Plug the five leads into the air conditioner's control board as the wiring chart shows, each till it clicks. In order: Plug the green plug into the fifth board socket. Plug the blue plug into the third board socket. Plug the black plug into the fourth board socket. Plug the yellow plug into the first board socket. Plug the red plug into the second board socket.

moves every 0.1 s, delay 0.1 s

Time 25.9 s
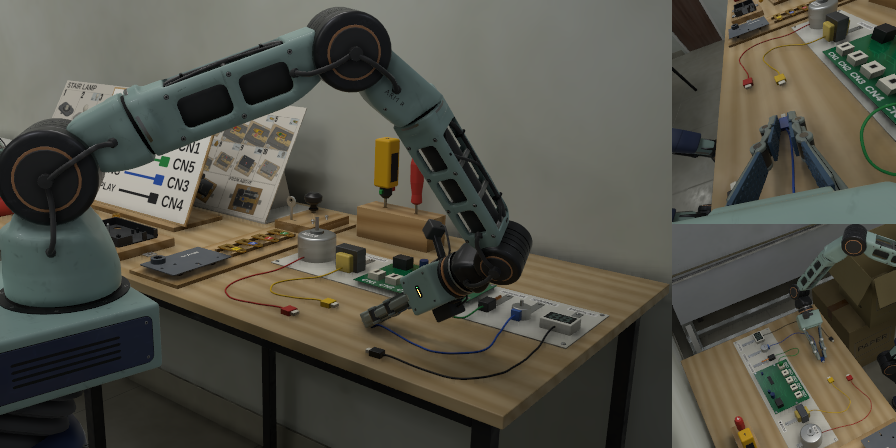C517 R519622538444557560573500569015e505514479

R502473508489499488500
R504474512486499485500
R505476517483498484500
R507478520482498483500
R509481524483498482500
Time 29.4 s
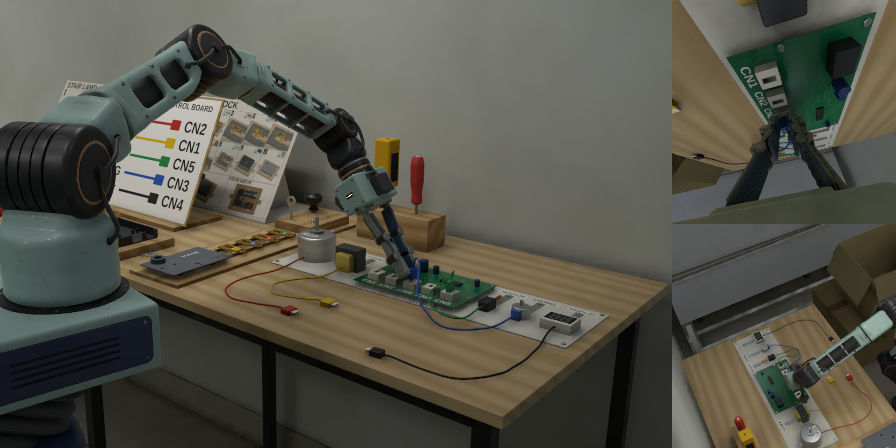C517 R534615580546581463563499577015e448524546

R498513499
R498512499
hold
R498511499
R499508499
R499504500
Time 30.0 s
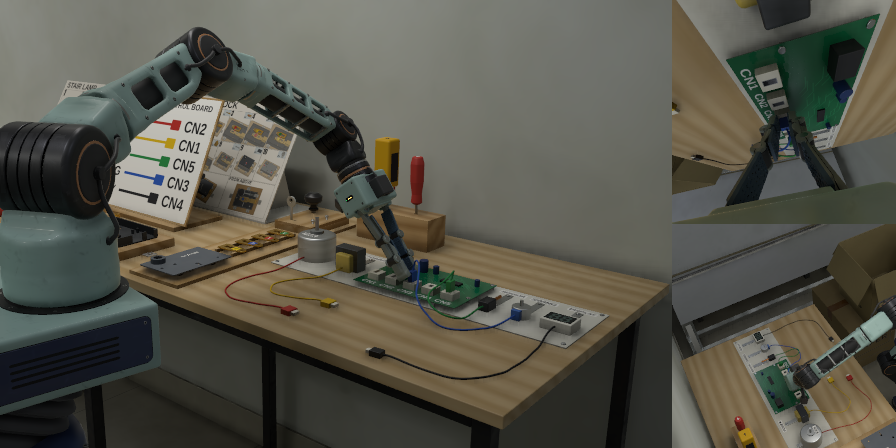C517 R534616580546581463563499578015e448525546

R500502500
R500499500
hold
hold
R500499500500500500513
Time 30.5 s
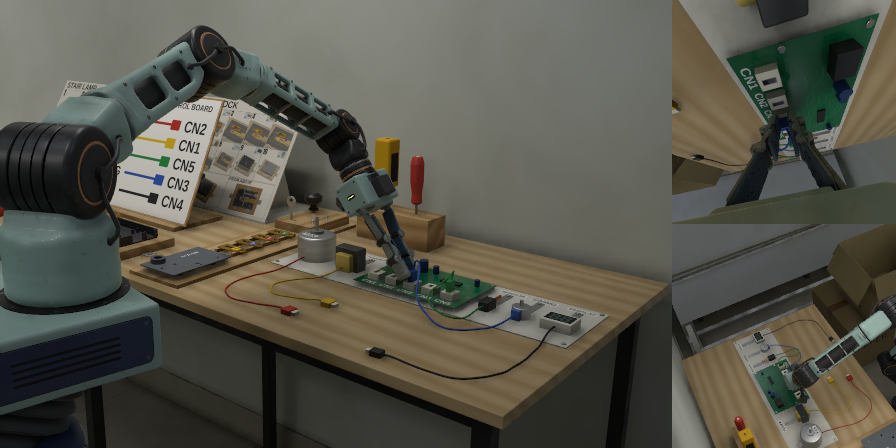C517 R534616580545582463563500577015e449524545

hold
hold
hold
hold
hold
R496487499
